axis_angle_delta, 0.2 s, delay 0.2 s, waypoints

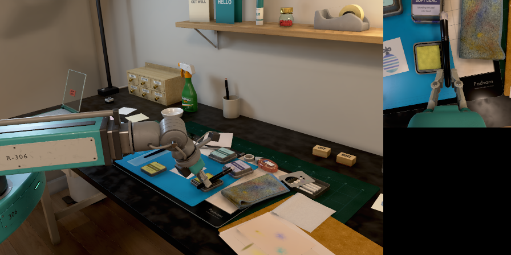R 606 140 51, 37 29 -88, 60 -80 -1, 12. Camera 632 -720 570, -6 92 -38, 100 4 -5

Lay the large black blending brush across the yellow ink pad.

position: -2.0 2.3 -0.5; rotation: -0.43 0.53 0.73 6.0; gripper: 0.0
